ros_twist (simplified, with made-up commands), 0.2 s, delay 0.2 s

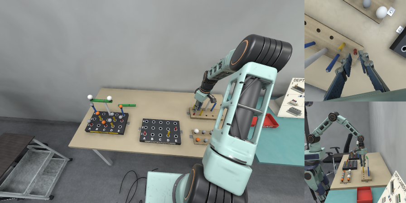R 551 -146 94, -1 0 -100, -70 72 1, 25. Base. Camera -1 140 758, 67 5 -74, 7 -100 0

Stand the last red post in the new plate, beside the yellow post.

twist: {linear: {x: 0.000, y: 0.004, z: -0.060}, angular: {x: 0.00, y: 0.00, z: 0.00}}
gripper: {position: 0.025}
cmd_vel: {linear: {x: 0.000, y: 0.000}, angular: {z: 0.00}}
